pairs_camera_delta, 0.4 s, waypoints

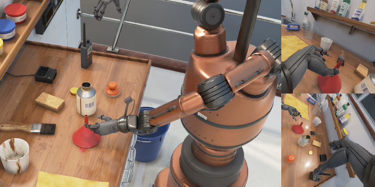R -125 -314 1874, -6 75 66, -82 34 -46, 81, tips 13 -10 103, 18 89 104, 3 90 105, -11 90 102. L -179 105 1769, -68 -18 71, 71 -44 56, 35, tips 13 -7 105, 13 -72 105, 5 -37 63, -8 -34 56. Camera 1391, 6 -75 -66

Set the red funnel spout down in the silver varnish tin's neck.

L: position x=-23 y=+11 z=+43 rotation rx=+0.1 ry=-0.2 rz=-0.3 grip=-10 thumb thumb_x=+0 thumb_y=-6 thumb_z=+0 index index_x=+0 index_y=+10 index_z=+0 middle middle_x=+0 middle_y=+0 middle_z=+0 ring ring_x=+0 ring_y=+0 ring_z=+0
